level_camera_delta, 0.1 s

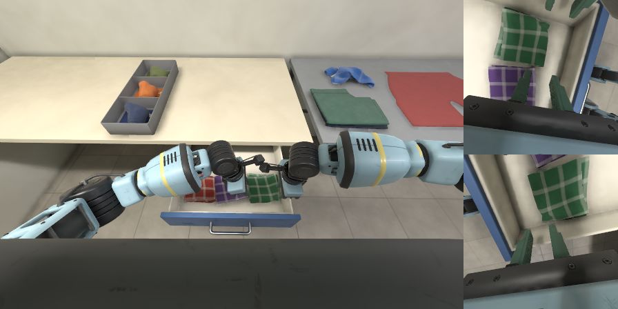R 173 557 250, -3 100 6, -1 -6 100, 29. L 53 555 258, 38 93 2, 1 2 -100, 32. Base. Head 0 54. Camera 1352, 0 81 59, 100 0 0

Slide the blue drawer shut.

R492484489507500502501 L479472500504500503500
